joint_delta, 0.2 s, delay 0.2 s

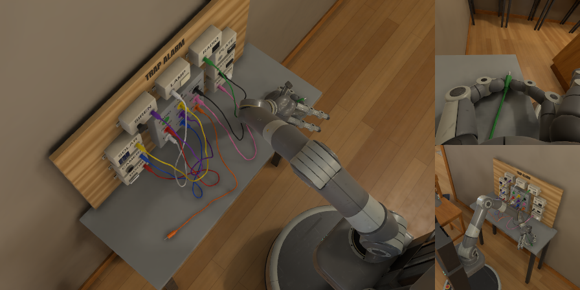R joints -25 41 -33 103 157 -70 47, 561 -226 12, -17 -83 -54, -98 11 14, 10, tips 0 -18 158, 30 125 157, 0 15 160, -30 124 157. Torso joints 502. Base. Camera 234 574 1490, 26 -28 -92, -70 -71 3

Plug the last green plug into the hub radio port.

R500500500500500500500490t500505498i500496503m500491496r500496503 B500500500
